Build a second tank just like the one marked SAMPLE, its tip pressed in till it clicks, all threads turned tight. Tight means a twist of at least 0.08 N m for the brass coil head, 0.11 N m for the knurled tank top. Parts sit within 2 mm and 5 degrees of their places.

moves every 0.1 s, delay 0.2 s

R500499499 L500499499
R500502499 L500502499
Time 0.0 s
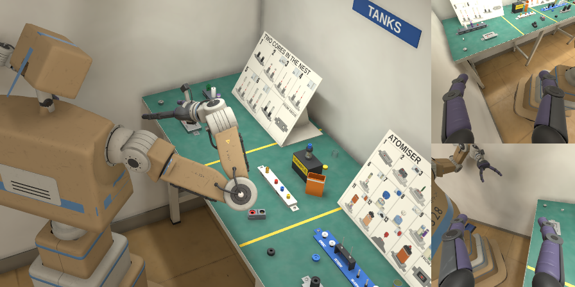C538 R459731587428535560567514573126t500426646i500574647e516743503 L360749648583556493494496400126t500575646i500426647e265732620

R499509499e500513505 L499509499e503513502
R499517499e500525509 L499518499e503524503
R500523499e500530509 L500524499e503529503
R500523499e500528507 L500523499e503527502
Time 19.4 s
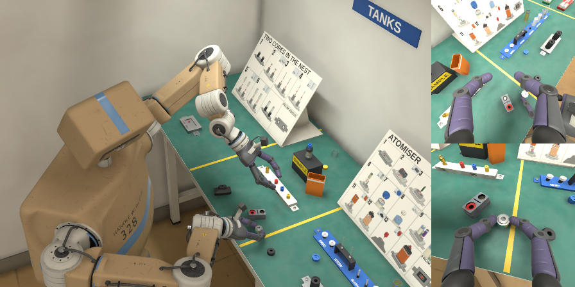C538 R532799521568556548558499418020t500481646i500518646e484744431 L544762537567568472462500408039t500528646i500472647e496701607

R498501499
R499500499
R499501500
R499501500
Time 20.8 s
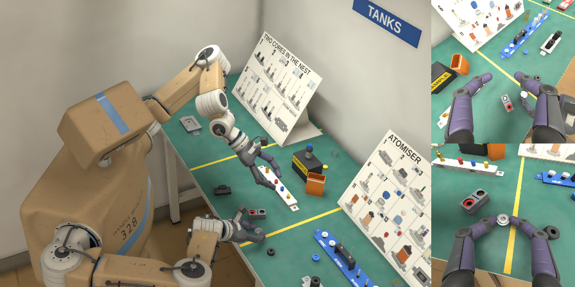C538 R532801521568556548558500418020t500481646i500518646e484745431 L544762537567568472462500408039t500528646i500472647e496701607

Rt500501500i500498500 L499498510488484511500
Rt500499500i500501500 L499499517482476516500t500495500i500505500e491498511
R498498499t500497500i500503500 L499500521479470520500t500496499i500506498e489498513
R498493499501500500500t500494500i500505500 L500501524477465521500t500489497i500516495e491502514
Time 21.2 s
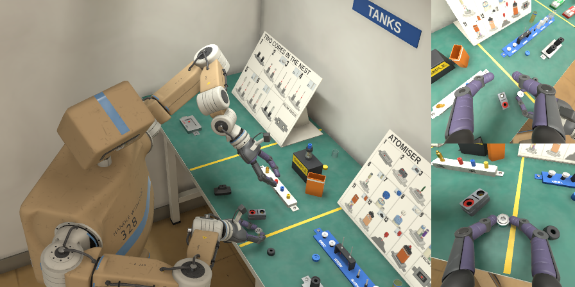C538 R532801521568556548558500418021t500481646i500518647e484745431 L544762540564572474477486404031t500524646i500476647e496701609

R499487499502500498500t500493500i500507500 L500503527478462522500t500496499i500505499e493504512
R498485498505498493500t500495500e500491491 L500504528479460522500t500502501i500496502e492500510
R495487497508497489500i500504500e500488488 L500506529481460521500i500492503e493501508
R494492495509497489500e500488492 L500507528483459520500e494499505
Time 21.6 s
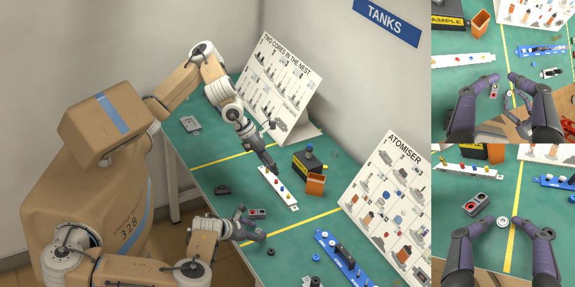C538 R532798521569553549558500419033t500474646i500524647e484744431 L544764551552583479535457417014t500517644i500486644e491701615

R496496495507498491500e501489499 L500508529484457520500e497500503
R498498497504499495500e501493502 L500508529487456518500e501502501
L499511529489456518500e502501499
L500512527490455517500e503499496
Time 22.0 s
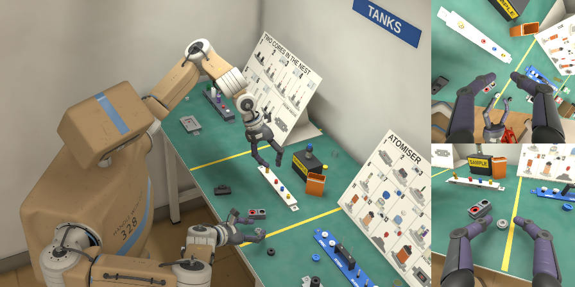C538 R530795520573538556561500421037t500473646i500527647e484739428 L545768566536592485589462474025t500521646i500479647e488702619

L500512526492455516500e506501494
R498498499 L500514525494453515500e509502492
L500515523496453514500e510500489
L500515521498454513500e513501486
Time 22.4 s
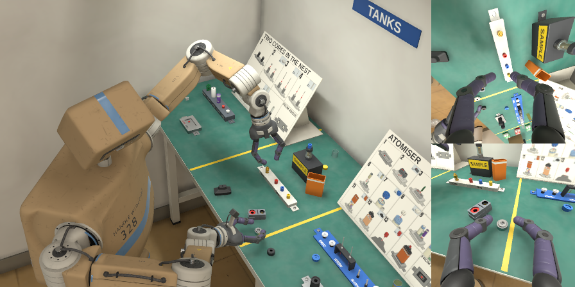C538 R530795520573538557561500421037t500473646i500527647e484739428 L545775577520598491590485541025t500521646i500479647e490702617

L500516519499454513500e515505485
L500515514501459511500e515504484
L499513511502466508500e513502484
L499513508502478505500e509505491
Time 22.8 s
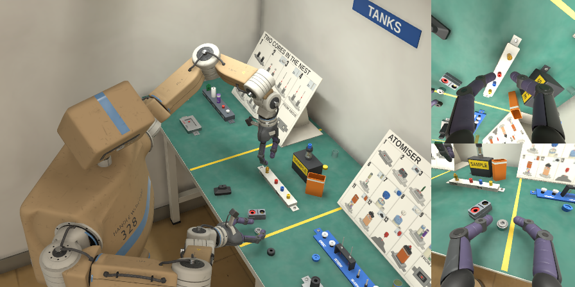C538 R530795520573538557561500421037t500473646i500527647e484739428 L545782586504600498547500588025t500521646i500479647e495703612

L498514507501489502500e506507497
L498509504
hold
L499498499
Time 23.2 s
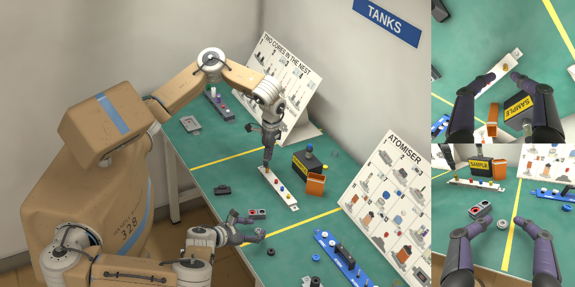C538 R530795520573538557561500421037t500473646i500527647e484739428 L545788589500600500528501596025t500521646i500479647e497705611

hold
R499499499
R500501500501500499500
R500503500e501498507
R500504500501500498500e501496509
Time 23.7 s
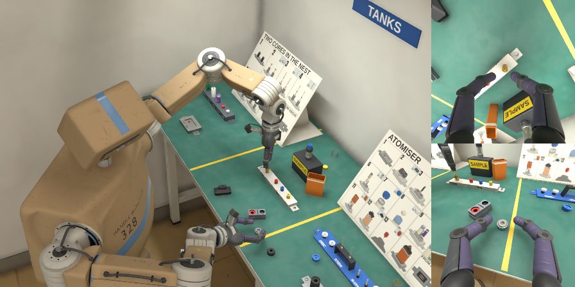C538 R530796520574537557561500421037t500473646i500527647e484739428 L545788589500600500528500596025t500521646i500479647e497705611

R500503501501500498500e501497510
R500503501501500498500
R500503501501500498500
R500504500
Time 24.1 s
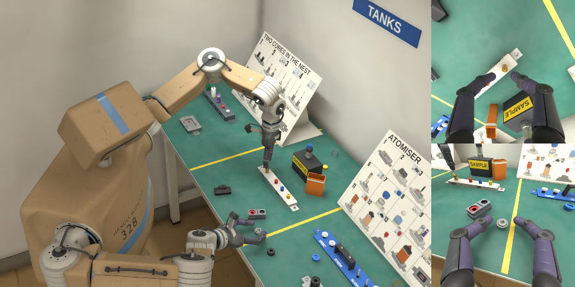C538 R531798520574535557561500421037t500473646i500527647e485738432 L545788589500600500528500596025t500521646i500479647e496705611

R500504500501500499500
R500504501502500498500
R500504501
R500504500501500499500
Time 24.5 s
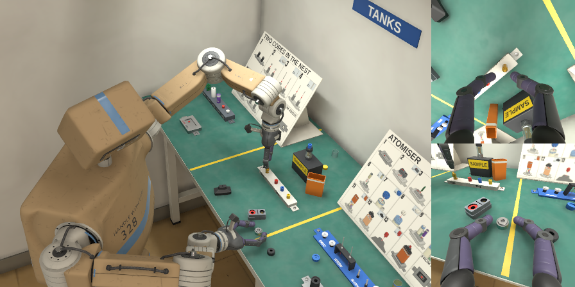C538 R532799521575533558561500421037t500473646i500527647e485739433 L545788589500600500528500596025t500521646i500479647e497705611

R499503499
R499503499
R499502499
R499501500
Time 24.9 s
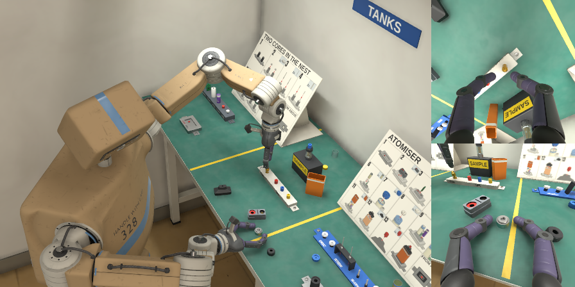C538 R532802521575531558561500421037t500473646i500527647e485742435 L545788589500600500528500596025t500521646i500479647e497705611

R499501499
R499499499t500499500
hold
hold
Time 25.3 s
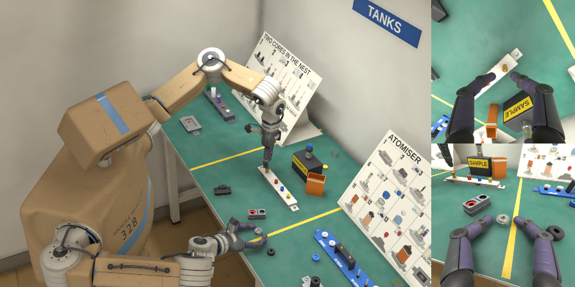C538 R532802521575531558561500421037t500473646i500527647e485742435 L545788589500600500528500596025t500521646i500479647e497705611

Ri500501500
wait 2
L499499499
L498504501
L498509502
L498512502
L498512501t500499500i500501500
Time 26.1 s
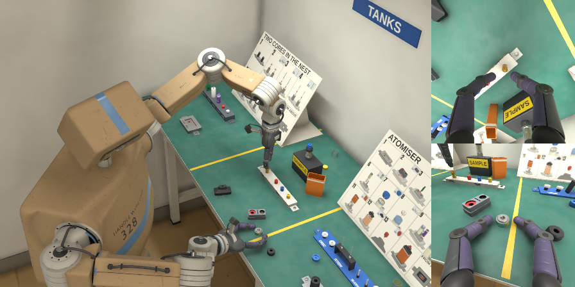C538 R532802521575531558561500421038t500473646i500527647e485742435 L545788589500600500528500596025t500521646i500479647e497706611

L499510500t500496499i500507498
L499508499t500497500i500503500
L499504499t500495499i500508498
Rt500499499 L498501499t500501500i500499500
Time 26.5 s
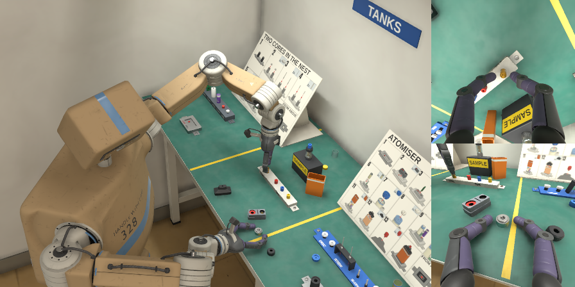C538 R532802521575531558561500421038t500473646i500527647e485742435 L545795590500600500528500596020t500519645i500482646e498709612

Lt500501501i500499501
Lt500497501i500502501
Rt500499500
Lt500495500i500505500
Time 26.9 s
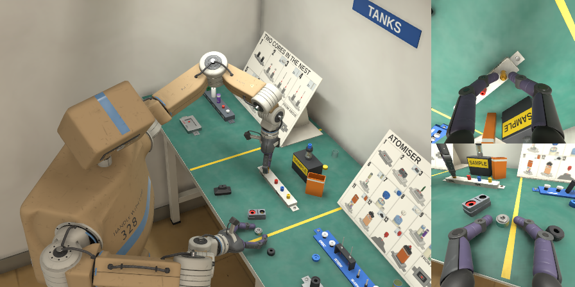C538 R532802521575531558561500421038t500472645i500527647e485742435 L545796590500600500528500596018t500518646i500483646e498709612

Rt500501500i500496499 Lt500495500i500505500
Rt500502500i500494499 Lt500499500i500501500
Lt500494497i500509496
Rt500503500 Lt500488494i500517491
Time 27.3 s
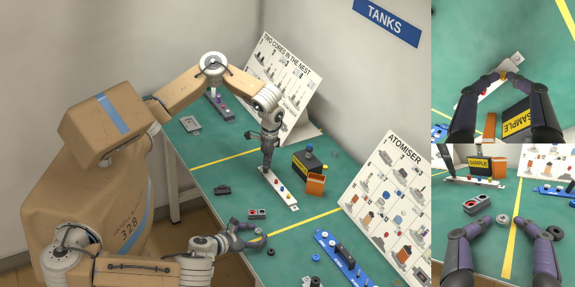C538 R532802521575531558561500421037t500472645i500526646e485742435 L545796590500600500528500596010t500513647i500487647e498709612

Ri500499500 Lt500485493i500522489
Rt500502500i500501500
Rt500501500i500502500
hold
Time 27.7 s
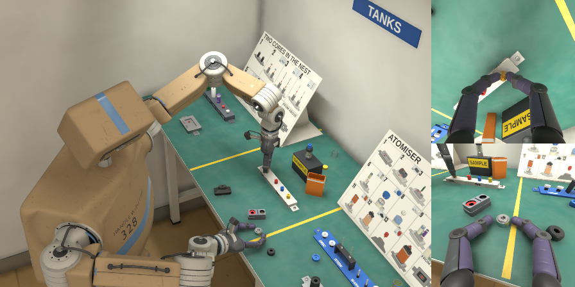C538 R532802521575531558561500421032t500474645i500522646e485742435 L545796590500600500528500596007t500512646i500489646e498709612

Ri500502500
Rt500499500
L499497499
R498498499i500502500 L499495499
L499491499500499500500
R498498499 L498485498500494500500
L497480495500488500500
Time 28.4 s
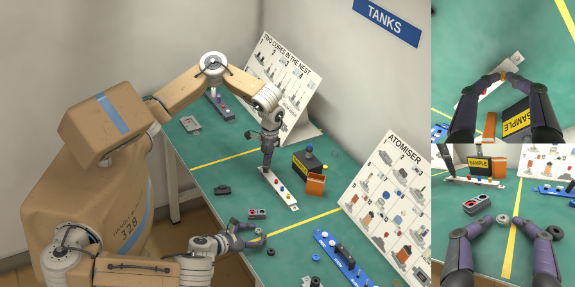C538 R532802521575531558561500421035t500473646i500525646e485742435 L545795590500600500528500596007t500512646i500489646e497709612

L495476482500477500500
Ri500502501 L494474467500467500500e503483481
L491478454500463500500e506482474
L489483447500464500500e508483469
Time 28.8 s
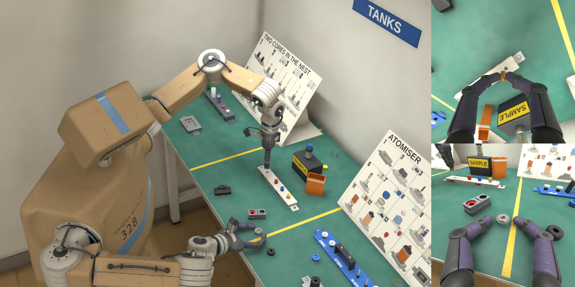C538 R532802521575531558561500421036t500473646i500526646e485742435 L544787585500600499504501600007t500512646i500489646e497704609

L489489443500467500500e511490467
L489493443500470500500e511492464
L489497443499471501500e510494462
L489499443499471500500e510498461
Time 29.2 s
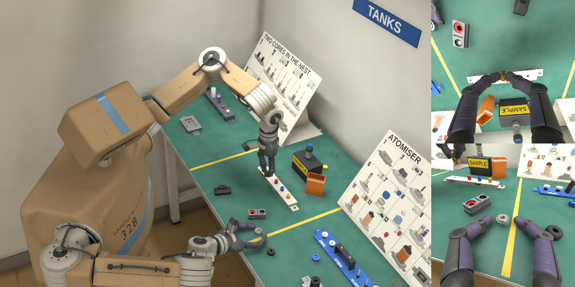C538 R532802521575531558561500421038t500473646i500527647e485742435 L541781566501600501460500592007t500512646i500489646e499699599

L489502443499471500500e511503461
L489504444499470500500e508503458
L490507451499470500500e506505461
L492509460499472500500e506509468
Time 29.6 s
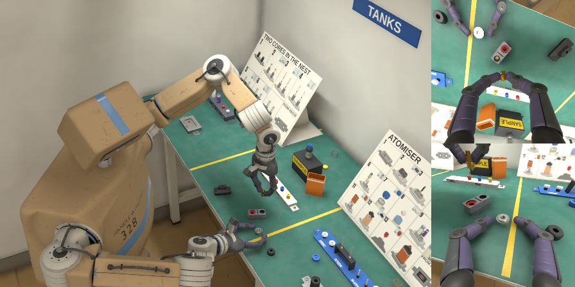C538 R532802521575531558561500421038t500473646i500527647e485742435 L536781542500600501426500567007t500512646i500489646e503697583

L494509470499480499500
L495509480499489499500
L497505490499495500500
hold
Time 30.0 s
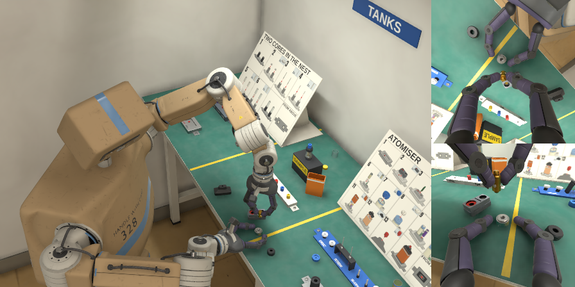C538 R532802521575531558561500421038t500473646i500527647e485742435 L533785523500600501406500534007t500512646i500489646e506701568

hold
hold
hold
hold
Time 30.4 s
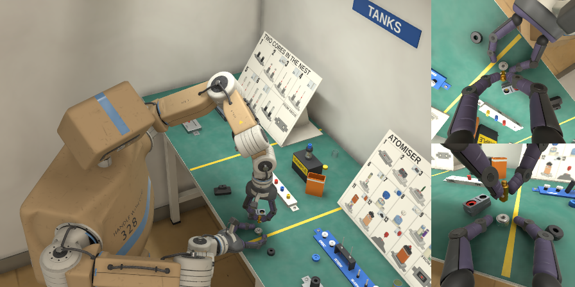C538 R532802521575531558561500421038t500473646i500527647e485742435 L533786522500600500405500531007t500512646i500489646e506701568

L499499501
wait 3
L499500500
L498502500
L498504499
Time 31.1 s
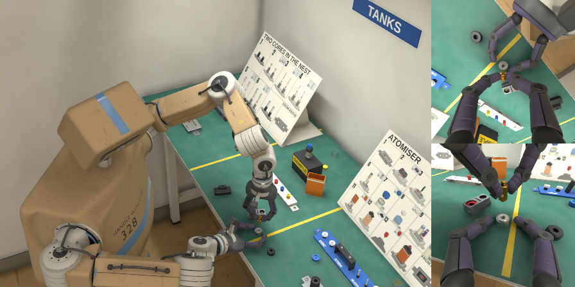C538 R532802521575531558561500421038t500473646i500527647e485742435 L533787522500600500405500531007t500512646i500489646e506701568

L498504499
L498504499
L498504500
L498504500
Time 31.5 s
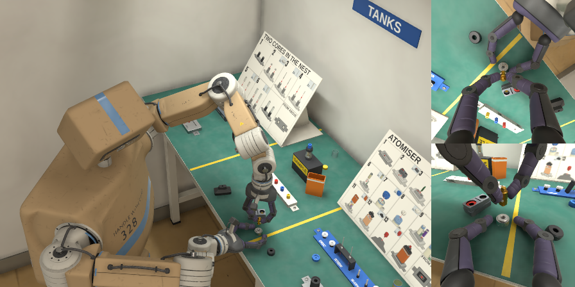C538 R532802521575531558561500421038t500473646i500527647e485742435 L533789522500600500405500531007t500512646i500489646e507703568

L498505499
L499504499
L499504500
L499504500
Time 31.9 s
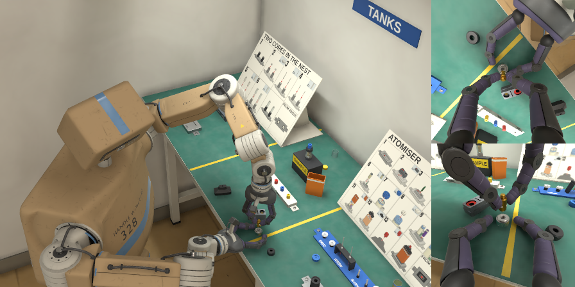C538 R532802521575531558561500421038t500473646i500527647e485742435 L533791522500600500405500531007t500512646i500489646e508704568

L498505500
L499504500
L499502500
L499501500
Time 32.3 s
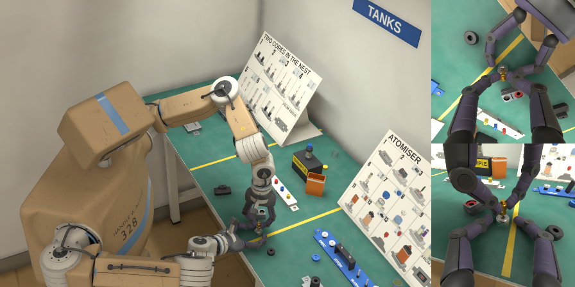C538 R532802521575531558561500421038t500473646i500527647e485742435 L533794522500600500405500531007t500512646i500489646e508706568

hold
L499501500
L499501500
L498501500
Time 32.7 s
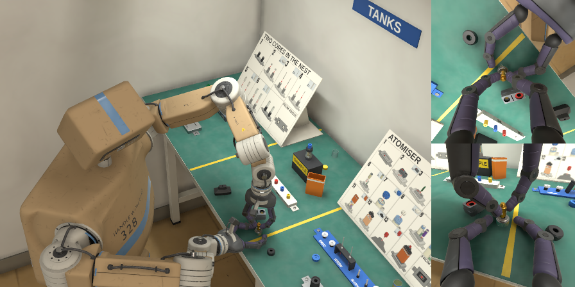C538 R532802521575531558561500421038t500473646i500527647e485742435 L533795522500600500405500531007t500512646i500489646e509706568

L498501500
L499499500
L499498500
hold
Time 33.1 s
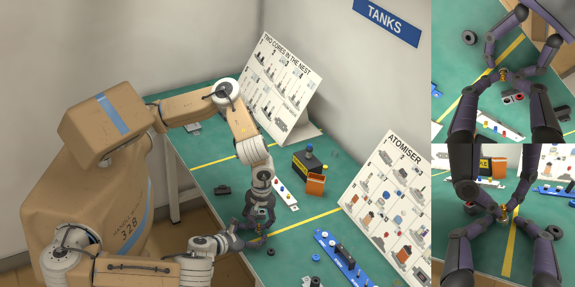C538 R532802521575531558561500421038t500473646i500527647e485742435 L533795522500600500405500531007t500512646i500489646e509707568

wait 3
Ri500499500
R500499501t500504501i500495500 L498500500
R500499502 L498501500500504500500
R500498501t500505500i500495500 L498501500500524500500
Rt500506500i500495500 L498502500501546500500
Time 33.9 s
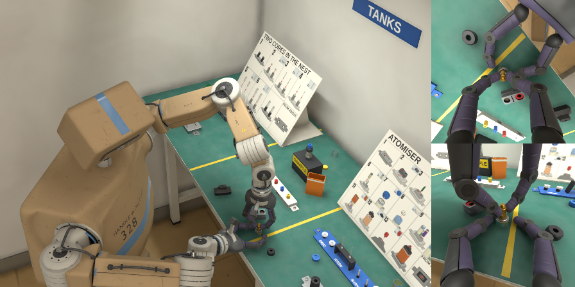C538 R532802521575531558561500421036t500474646i500526647e485742435 L533795522500600500405500531007t500512646i500489646e509707568

Rt500506500i500495500 L498502500501559500500e496492494
Rt500505500i500495500 L499502501500561500500
Rt500500499i500495500 L499502501500560500500
Rt500503499i500498499 L499502501500562500500
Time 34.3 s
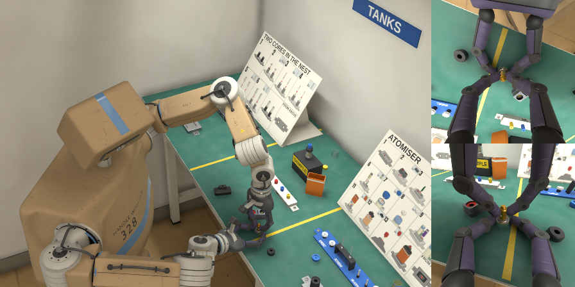C538 R532802521575531558561500421022t500481647i500519647e484742435 L532795522500600500443500582006t500512645i500489646e507703566

Rt500506498i500494498 L499502501500562500500
R499499500 L499502500500561500500e500501498
L500502500500560500500e502505499
L500502500500561500500
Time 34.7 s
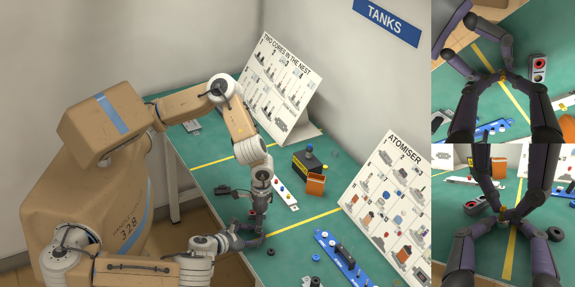C538 R532802521575531558561500421020t500481646i500518647e484742435 L532795522500600500527500596006t500512645i500489646e506701566

L500502500500562500500e502504498
L500502500501561499500
L500502500500560499500e502504497
L499502499500561500500e502505498
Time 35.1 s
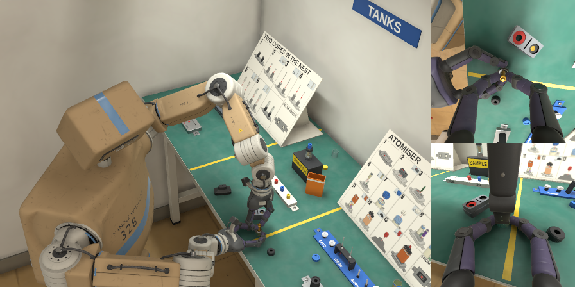C538 R532802521575531558561500421020t500482646i500518647e484742435 L533796523499600499591501541006t500512645i500489646e506701566

L499502499500561500500e502505497
L499502499500561500500e502504496
L499502499500561500500e502504496
L499502499500560499500e501503496
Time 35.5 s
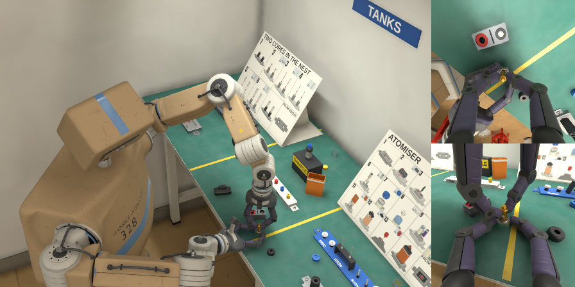C538 R532802521575531558561500421020t500482646i500518647e485742435 L533796522500600500590500456006t500512645i500489646e506701566

L498502498500561499500e501503497
L498502498500562500500
L498502499501562500500e501503496
L498502499500560500500e503506498
